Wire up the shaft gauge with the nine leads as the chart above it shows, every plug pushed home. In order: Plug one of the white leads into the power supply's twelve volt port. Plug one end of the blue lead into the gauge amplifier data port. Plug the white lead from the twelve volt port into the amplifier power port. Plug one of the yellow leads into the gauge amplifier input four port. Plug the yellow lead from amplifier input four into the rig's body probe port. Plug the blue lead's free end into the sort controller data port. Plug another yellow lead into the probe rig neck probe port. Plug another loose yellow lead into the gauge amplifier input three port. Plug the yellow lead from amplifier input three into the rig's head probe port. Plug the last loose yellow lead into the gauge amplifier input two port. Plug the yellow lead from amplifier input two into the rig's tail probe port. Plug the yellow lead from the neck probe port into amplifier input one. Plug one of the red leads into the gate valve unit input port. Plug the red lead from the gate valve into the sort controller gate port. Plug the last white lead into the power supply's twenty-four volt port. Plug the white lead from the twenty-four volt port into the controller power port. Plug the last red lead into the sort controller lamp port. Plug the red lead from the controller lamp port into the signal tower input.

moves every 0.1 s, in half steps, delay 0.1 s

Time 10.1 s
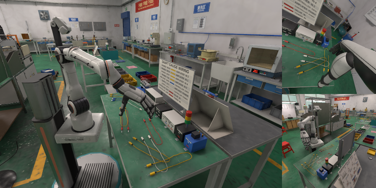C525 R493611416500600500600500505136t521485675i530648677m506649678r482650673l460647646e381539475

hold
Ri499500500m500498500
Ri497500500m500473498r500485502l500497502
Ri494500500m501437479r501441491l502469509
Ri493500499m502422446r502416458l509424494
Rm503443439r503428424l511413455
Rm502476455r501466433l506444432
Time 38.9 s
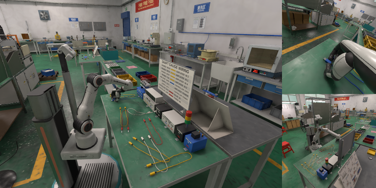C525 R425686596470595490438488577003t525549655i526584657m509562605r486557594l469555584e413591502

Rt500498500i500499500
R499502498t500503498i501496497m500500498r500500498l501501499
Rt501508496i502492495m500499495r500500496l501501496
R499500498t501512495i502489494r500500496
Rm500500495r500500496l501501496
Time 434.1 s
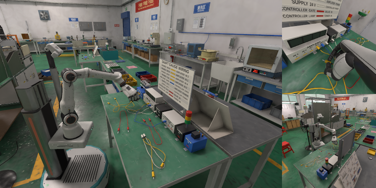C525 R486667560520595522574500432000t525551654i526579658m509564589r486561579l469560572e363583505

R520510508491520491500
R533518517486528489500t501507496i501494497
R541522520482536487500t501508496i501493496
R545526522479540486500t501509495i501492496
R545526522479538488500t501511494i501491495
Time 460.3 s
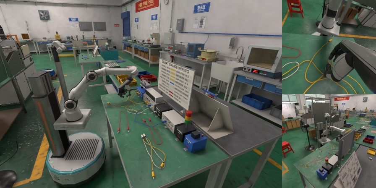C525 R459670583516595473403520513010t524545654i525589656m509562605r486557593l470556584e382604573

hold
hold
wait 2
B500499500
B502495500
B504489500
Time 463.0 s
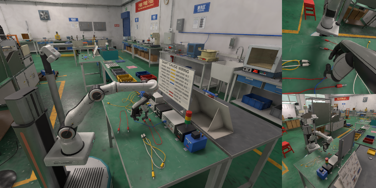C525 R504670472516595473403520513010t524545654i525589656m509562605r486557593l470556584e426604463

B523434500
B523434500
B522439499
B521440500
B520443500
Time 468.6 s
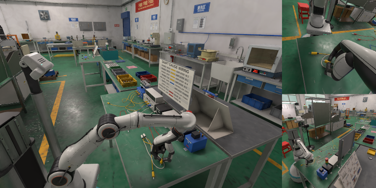C525 R531675395506596471406515532000t524551654i526578657m509563589r486560580l469559572e457604386

R476440523490446489500
R478448522487446493500
R479450524488444495500
R479452524489444496500
R476450528487444497500
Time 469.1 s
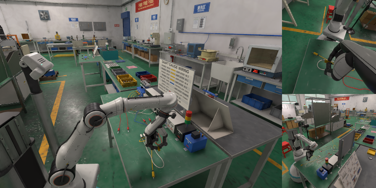C525 R526660402530592473405525481000t524551654i526578657m509564589r485561579l469559572e441594391

R472448534490446498500
R471446539495446498500
R469446540495444498500
R469444540496444496500
R471442537495444494500
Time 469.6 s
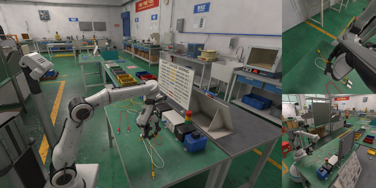C525 R520646413544589487429525434000t524551654i526578657m509564589r485561579l469559572e424587390

R475442535495444494500
R480444532494446492500
R482442531493446490500
R483446529493452490500
R486452525495460489500
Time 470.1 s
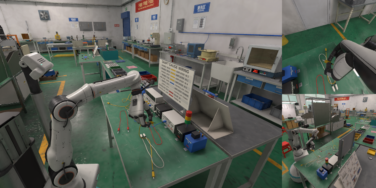C525 R515630424552585507474523406000t524551654i526578657m509564589r485561579l469559572e409583382

R491464518496472491500
R495474512498480492500
R498486505500490496500
hold
hold
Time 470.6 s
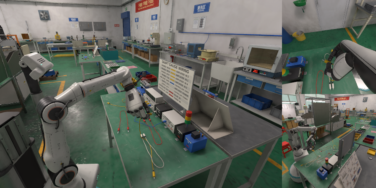C525 R513623429554582515495521402000t524551654i526578657m509564589r485561579l469559572e405582378

hold
R499498498500498500500
R497496499
R493480504500494496500
R489462510499490489500
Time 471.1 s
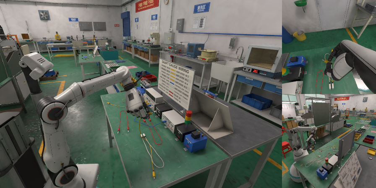C525 R513622430555582516498521402000t524551654i526578657m509564589r485561579l469559572e404582378

R483440515499484485500
R480426519499478480500
R479418515501474479500
R482418513499472480500
R490414512495468480500
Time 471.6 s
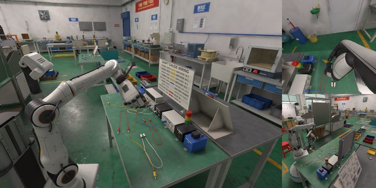C525 R509602435563572527521518404000t524551654i526578657m509564589r485561579l469559572e397581370

R497416513490464480500
R508418516496460487500
R515418521504456494500
R513418518513460498500
R507416514517464498500
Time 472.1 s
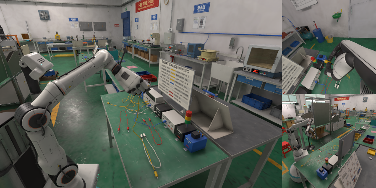C525 R511579442556567549556514418000t524551654i526578657m509564589r485561579l469559572e393582365

R502414508520468495500
R500412504518472491500
R499412498516476487500
R500414496515478486500
R504412491514478484500
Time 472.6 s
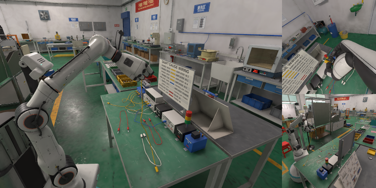C525 R511558445545556569574519436000t524551654i526578657m509564589r485561579l469559572e392582366

R508414489512480483500
R513414487511482481500
R519418484510482479500
R522428482508486480500
R521440480507490483500
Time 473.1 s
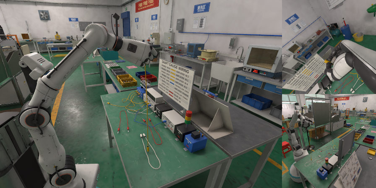C525 R514533442539543582588510453000t524551654i526578657m509564589r485561579l469559572e395582370

R518456482506494486500
R513470485504496491500
R507484492
R503494496504500498500
hold
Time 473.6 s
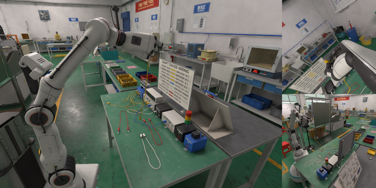C525 R517526440538538584590505457000t524551654i526578657m509564589r485561579l469559572e397581372

hold
R499500498
hold
hold
hold
